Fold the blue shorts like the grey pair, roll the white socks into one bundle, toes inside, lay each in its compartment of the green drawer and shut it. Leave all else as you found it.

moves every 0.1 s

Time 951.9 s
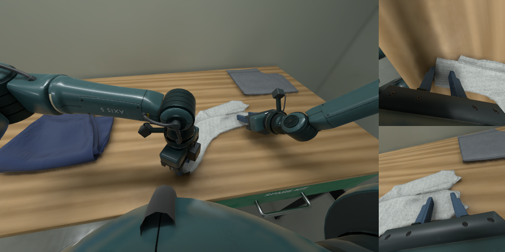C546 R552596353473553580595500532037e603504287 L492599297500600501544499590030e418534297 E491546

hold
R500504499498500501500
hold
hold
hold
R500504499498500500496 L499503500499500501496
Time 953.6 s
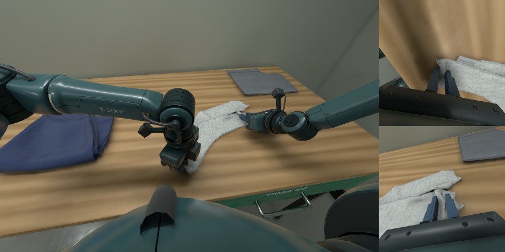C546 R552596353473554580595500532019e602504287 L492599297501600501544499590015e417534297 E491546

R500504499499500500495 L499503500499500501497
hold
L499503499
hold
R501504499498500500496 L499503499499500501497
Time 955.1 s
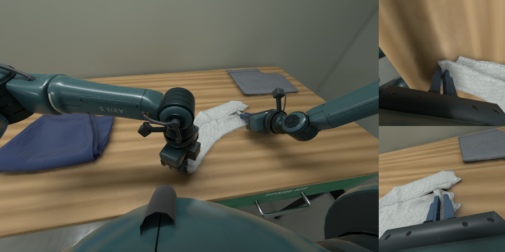C546 R552596353472553580595501533010e603505287 L492598297501600500544499590008e417534296 E491546

R500501500499500500497
hold
hold
R501501500500500500505
hold
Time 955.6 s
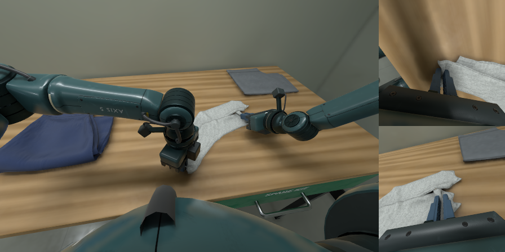C546 R552596353472553580594501533008e603504287 L492599297501600500544499590008e417534296 E491546

hold
R498496499500500500495 L501496502500500500495
R497491498499500499495 L502491505
R496486498499501499495e488481498 L503486507
R495484498e481476498 L504484508499500501500
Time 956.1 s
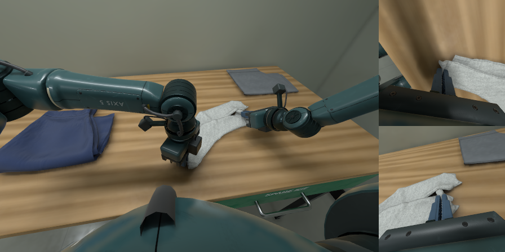C546 R551593352473554579595500532004e601500286 L492595299501600500544499590004e418533296 E491546

R495483497e477474498 L504483508
R495484497e477475497 L504483508
R496486497500500499490e480479496 L503486507
R497490498e485485496 L503490505
Re492492498 L502495502
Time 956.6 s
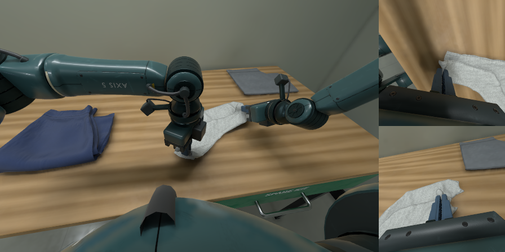C546 R548585351473554580595500532003e590488284 L494587303500600500544500590004e420529297 E491546

L501498501
R500500500
hold
hold
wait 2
R499496503500498500500 L498495501
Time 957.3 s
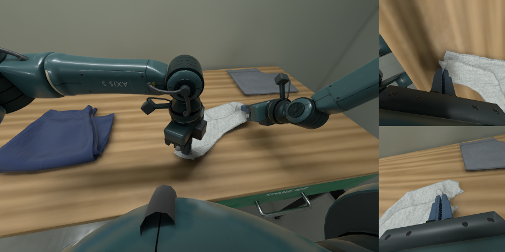C546 R548584351473555579595500532003e589488284 L494587303500600500544500590004e420528297 E491546

R498490505500495500500e514501489 L497489503500499500500
R497485507500492500500e522503484 L496485504500498500500
R497483509500491501500 L495483504500497500500
R497483510500491501500 L494482505500497500500
R496483511500492500500 L494482507500498500500
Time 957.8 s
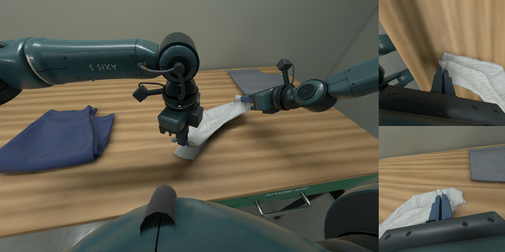C546 R547576355462554575589500546003e598489277 L492578305500600500540500592004e418525295 E491546

R495484512500493500500 L494484508500498500500
R494485514500494500500 L492485509500498500500
R492486515500494500500 L491486510
R490486515500495500500 L492486511500498500500
R490487516500496501500 L492487511
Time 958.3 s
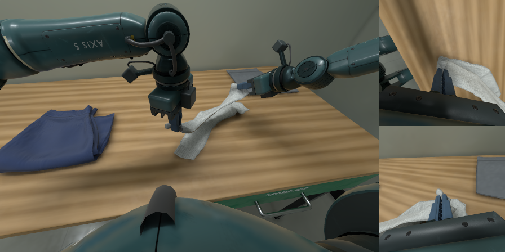C546 R543568363454555570584500555003e601491276 L488570311500600500537500593004e416521294 E491546

R490488516500496501500 L492488512
R491489516500497500500 L493489512500499500500
R492490515500497500500 L494490511
R493490514 L494491510
R494491514500498500500 L495491510
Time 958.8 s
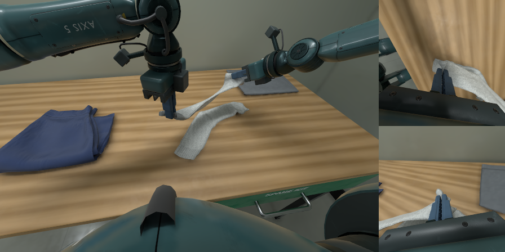C546 R539563372451555568581500559003e600493279 L484564317500600500536500593004e414519293 E491546

R493493515 L495493511500499501500
R493496515 L494496511
R492498516 L493498512
R491499516 L492499514
R491500516 L492500514
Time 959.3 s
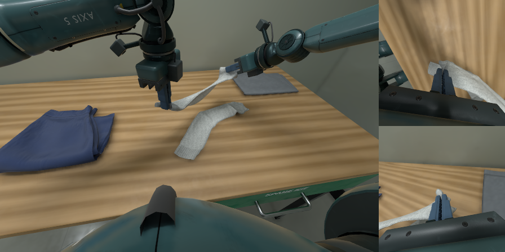C546 R535561379450555567581500559003e596495285 L481563323499600500536500593004e414519293 E491546

R491500516 L491501514
R492500514 L492500512
R494500510 L494500509
R497500506 L497500505
R499500502
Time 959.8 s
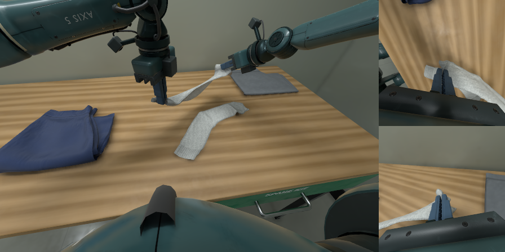C546 R531561386450555567581500559003e592497290 L478563328500600500536500593004e414519293 E491546

hold
L500500500
R500500500500499500500
hold
R500500500
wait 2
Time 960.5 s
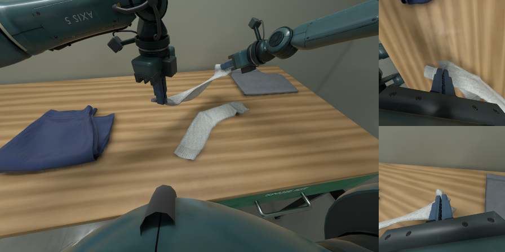C546 R531561386450555567580500560003e593497291 L477563328499600500536500593004e414519293 E491546

R502504498 L502504498
R504509495500501500500 L505509495
R507514493 L507514493500501500500
R508515492500501500500 L508516491
R509518491500502500500 L509517490500501499500
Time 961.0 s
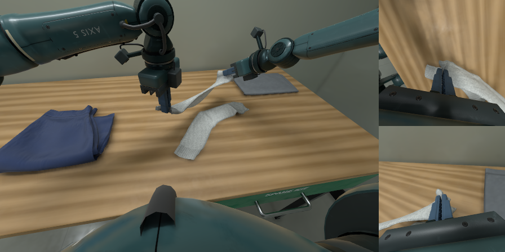C546 R534567383451555568581500558003e594498290 L481569325499600500537500593004e414522293 E491546

R509517491500502500500 L509517490500502499500
R509516490500502500500 L509517489
R510515490500503500500 L510515488500501500500
R510515490500504500500 L510514488
R510514490500504500500 L509514489499501500500
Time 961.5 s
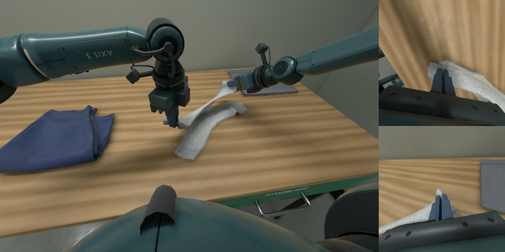C546 R539575378455555570584500554003e596499289 L485577319500600500539500592004e415525295 E491546

R509513491500503500500 L508514490
R508512492500503500500 L508512491500501500500
R507512493500503500500 L507511491
R506512493500503500500 L507511492500501500500
R507512493499503500500e496499502 L506512493
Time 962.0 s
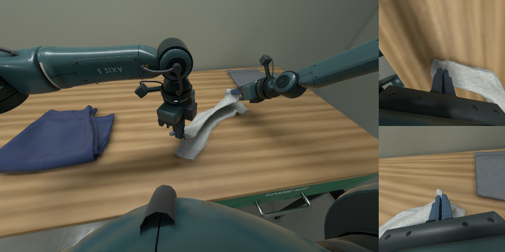C546 R543582373459555573587500548003e597499289 L490584314500600499541500591004e418528296 E491546

R506511494500503500500e495499503 L505512493500501500500
R505512495500503500500e497502504 L505512494
R504514495500503500500 L505513495500501500500
R505515495500503500500 L504515495
R504515495500503500500 L504515495500501500500
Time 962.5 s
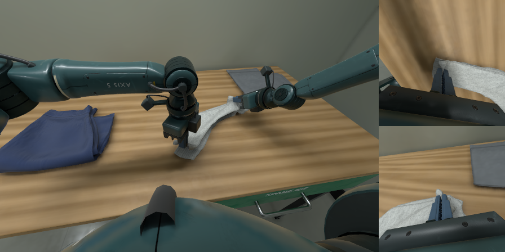C546 R546590370463555575590500544003e595500291 L492591311500600500542500591004e419532297 E491546

R503513496e505510503 L504513496
R502511497500502500500e507511502 L502511497
R502506499e505507501 L501506499
Re501502500 L500502500
R500500500
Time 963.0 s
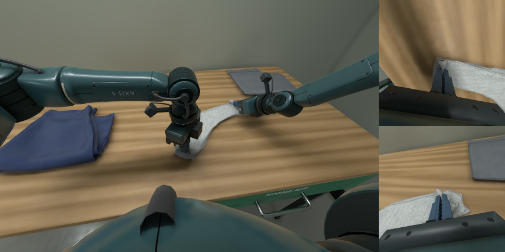C546 R547593369465554576591500541003e597504292 L493595310500600499542500591004e420534297 E491546

hold
hold
hold
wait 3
R500501500500500500510 L500501500500500500510
R500502500500501500512 L500502500500500500512
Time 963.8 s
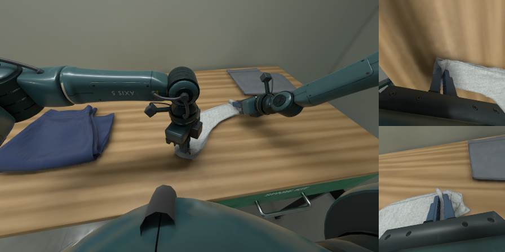C546 R547593369465554576591500541014e597504292 L493595310500600500542500591012e420534297 E491546

L501503500
R500501500500501500510 L501502500500500500507
R501501500 L501501501
R501501500500500500511 L501501502500500500508
R502500500 L502501503
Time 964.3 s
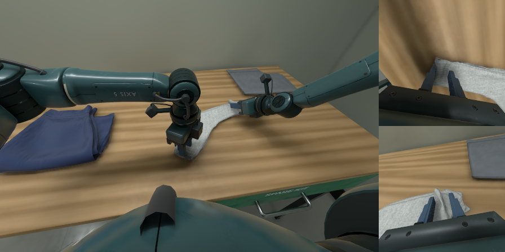C546 R547594369466554577592500540034e596504292 L493596310500600499542500591031e421534297 E491546

R502500500500500500510 L502500503500501500508
R503500500 L502500503
R503500500500500500510 L502500504500500500507
L502500504
R501500500 L501500503
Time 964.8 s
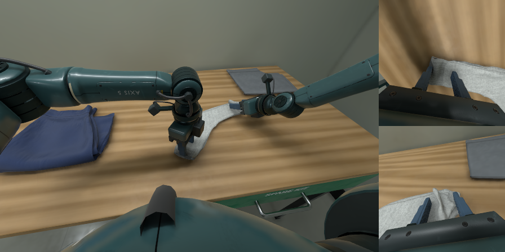C546 R548594369466554577591500540054e598504292 L495596312500600499543501590046e422535298 E491546

R501500500
hold
hold
hold
R499503499500499500500 L500503500
R499506498500498500500 L500507500
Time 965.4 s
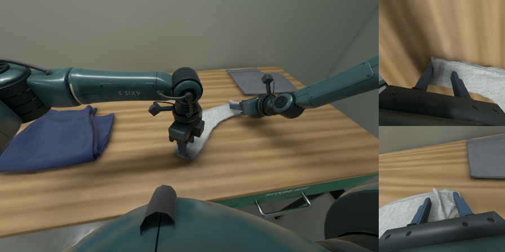C546 R549595368466555576591500541054e598505292 L495597313500600499543501590046e422535298 E491546

R499508498500498500500 L500508500
R499507498500498500500 L500507500
hold
R500504499 L500504500
hold
hold
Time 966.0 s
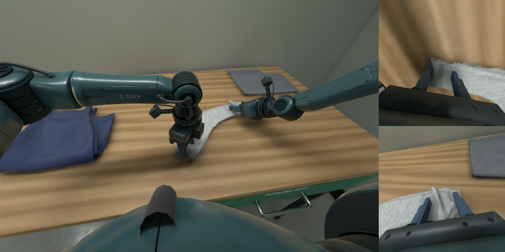C546 R548596368464554576590500543054e600508292 L495598313500600500543500590046e422536298 E491546

R500504499499500500495 L500504500499500501496
hold
hold
L499504499499500500500
hold
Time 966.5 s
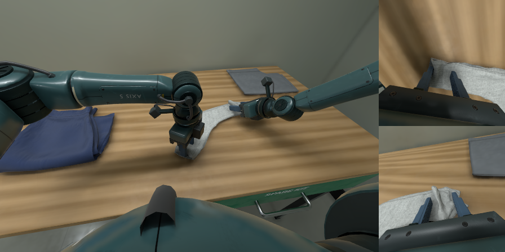C546 R548596368463553576590501543049e600508292 L495598313501600501543499590042e422536298 E491546

hold
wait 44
R501504500499500499494 L500504499499500501495
hold
hold
L499504499
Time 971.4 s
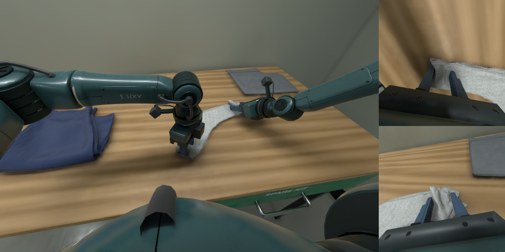C546 R548596368463554576590501543043e600508292 L495598313500600501543499590037e422536298 E491546

R501504500499500499495 L499504499499500501495
hold
hold
hold
R502504500499500499494 L499504499499500500495
hold
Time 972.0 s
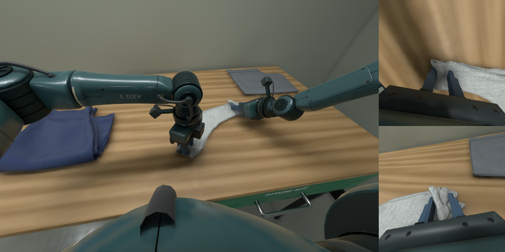C546 R548596368463554576590501544033e600508292 L495598313501600501543499590028e422536298 E491546

hold
hold
R502504500499501499494 L499504499498500501495
hold
hold
hold
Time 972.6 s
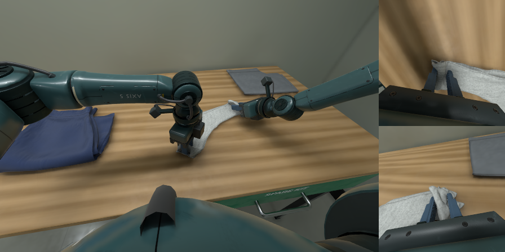C546 R548596368463554576590501543027e600508292 L495598313501600500543499590024e422536298 E491546

R501504500499500499494 L499504499499500501495
hold
R502504501
hold
R502504501500500499495 L499504498499500501495
hold
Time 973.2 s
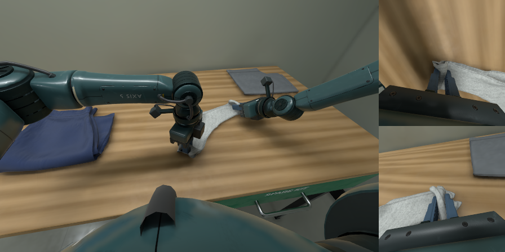C546 R548596368463554576590500544017e600508292 L495598313501600501542499591015e422536298 E491546

R502504500499501499500 L499504499
hold
R502504501499501499494 L499504499499500501495
hold
hold
L499504499
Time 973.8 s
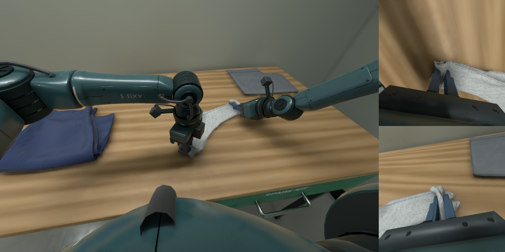C546 R548596368463554576590500543012e600507292 L495598313500600501542499591011e423536298 E491546

R503504501500500499496 L499504499499501500497
L499504499499501500497
L499504499499500501500
R502504501499501500500
hold
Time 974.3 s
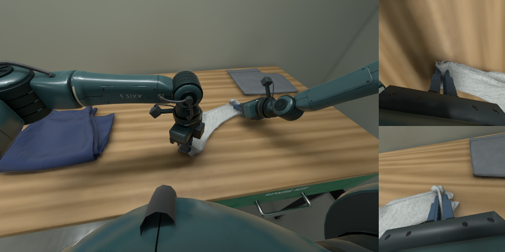C546 R548596368463554576590501544007e600508292 L495598313500600500543500590008e423536298 E491546

hold
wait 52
R502502501e496496503 L499502500e500498500
R502495501e496489503 L499495500e500492500
R502486501e498482502 L499486500e500484500
R501478500e499477500 L500479499e500478500
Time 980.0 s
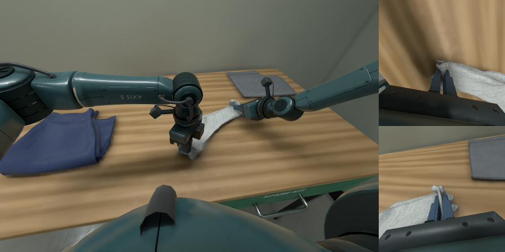C546 R548597368463554575590501543007e600509292 L495599313500600500543500590008e422537298 E491546

R501476500e499476500 L500477499e500477500
R500480501e499479501 L500480499e500479500
R500487501e499486502 L500487500e500485500
Re500494501
hold
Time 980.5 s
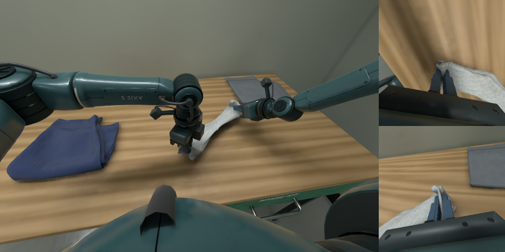C546 R548597368464555575590500543007e600508292 L495600313500600500543500590008e423536298 E491546

hold
hold
hold
hold
R499499500502497496500 L500499500499500499500
R498499500504494492500 L500498500499500498500
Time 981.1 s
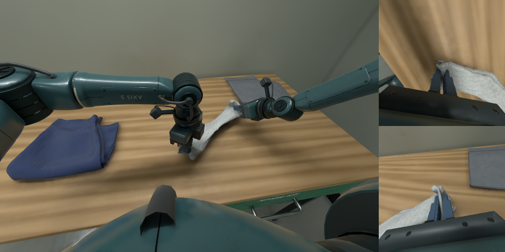C546 R548597368463555575589496546007e599507292 L495599313501600499543500590008e422536298 E491546

R498498502505492490500 L500496501499500497500
R498497503506490488500 L501494503498500496500
R498496505507490487500 L502491506498500496500
R498495506507490487500 L503490508498500496500
R499494508506490487500 L503488509498500496500
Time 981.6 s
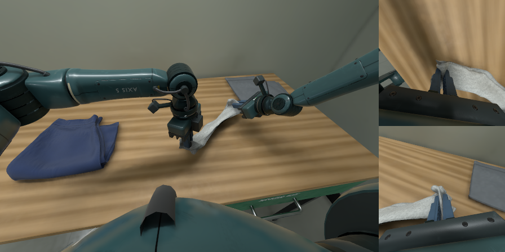C546 R547595370462555575575472559007e594504294 L496595316508600496543500590008e420536297 E491546

R499493509506489487500e496496500 L503487511498500497500
R499492510507489488500e501499499 L504485512498500497500
R499491510507489488500e500498499 L504484513498500497500
R499490511507490488500 L504483514499500497500
R499490512507490488500 L504483515499500497500
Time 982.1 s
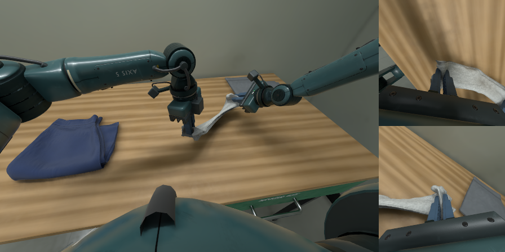C546 R546590376460555574554449567007e593502294 L498586323514599493543500590008e422534298 E491546

R499490512507489488500e501500499 L504482515498500496500
R499490512507489488500e504503499 L504482515498500496500
R500490512507489488500e503502499 L504483514499500497500
R499490511507489488500e502501500 L504483514499500497500
R499490511507490488500e502502500 L504483514499500497500
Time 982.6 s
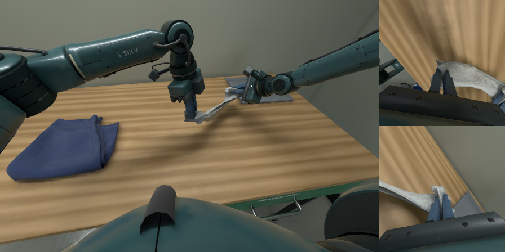C546 R546585382458555572525431567007e594503293 L500577331520597490542500591008e425532298 E491546

R498491511507490488500 L504484513499500497500
R498492509508489488500 L504486512499500498500
R498492508508489488500 L503486511499500498500
R497493507507489488500 L503487509499500497500
R497494506507489488500 L502489507499500497500
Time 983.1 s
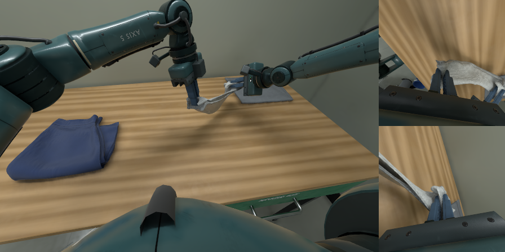C546 R545581386456555571495420559007e596505294 L502569337525596488542500591008e430529299 E491546

R497495505508489489500 L502491505499501498500
R496496503508489489500 L502493504499500498500
R496497500507490489500 L501496501499500498500
R494497499508490489500 L500498499499500498500
R494499497508489489500 L500499497499500498500
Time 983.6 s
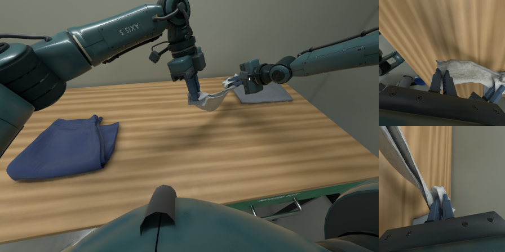C546 R542579387454554570467416544007e598508293 L503567338528595487543500590008e431529299 E491546

R494500496508489489500 L500499496499500498500
R495501496508489489500e504505499 L500500495499500498500
R493500496508489489500e506508499 L499500495499500498500
R494501496507489489500e504505499 L499500496499500498500
R494500496508489489500e493492501 L500500495
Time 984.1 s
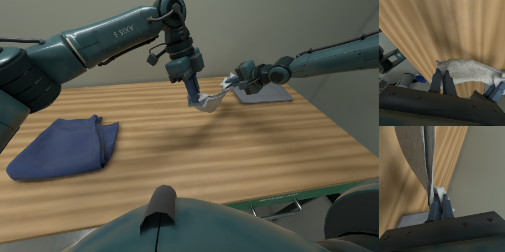C546 R539579385451555568445420525007e600510293 L503566336531594485543500590008e428530298 E491546

R493500495508489489500e490490502 L500500495499500499500
R493499495508489489500e496495500 L500500495499500498500
R494500496508489489500 L500500495499500498500
R493500495508489489500 L499500494
R493500495508489490500 L499500494499500499500
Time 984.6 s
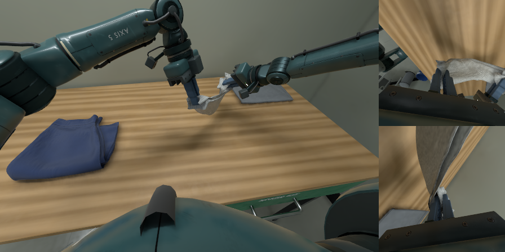C546 R535579382448555566426433498007e598508293 L502567333534593484543500590008e426531298 E491546

R493500495509489490500 L499500494499500498500
R493500495509489490500 L500500494
R494501495509489490500 L499500495499501499500
R493500494509489490500 L499500494
R493501494508489490500 L499500494500500499500
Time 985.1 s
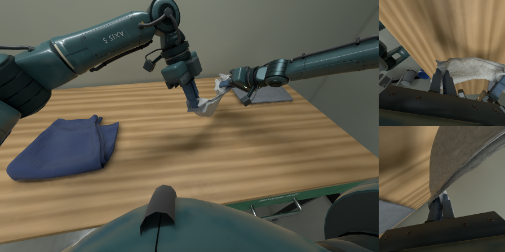C546 R532579380446554564418448475007e600510293 L502567330536592482543500590008e423532298 E491546

R495500495507491492500 L500499495500500499500
R496499497505494494500 L500500497
R499501499502497497500 L500500498
R499500500
hold
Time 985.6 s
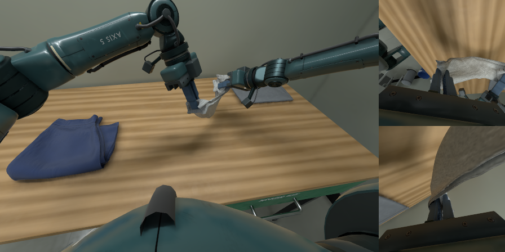C546 R530579378444555562417458463007e599508293 L502567328537591482543500590008e422532297 E491546

hold
hold
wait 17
R498500499503497497500 L500500499
R497500497505494494500 L500500498500500499500
R496500496507491492500 L500500496
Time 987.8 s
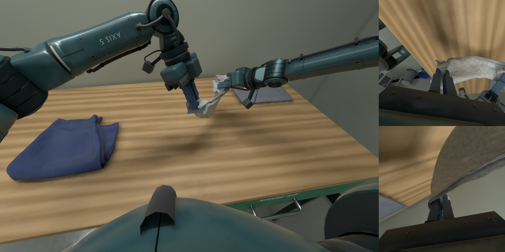C546 R530579378444555562417463458006e599509293 L502567328537591483543500590008e421533297 E491546

R494499495509490491500 L500500496499500499500
R494500494509489491500 L500500495499500499500
R494501495509489491500 L500500495499500499500
R493499495510489490500 L500500495
R494500495510489490500 L500501496499500499500
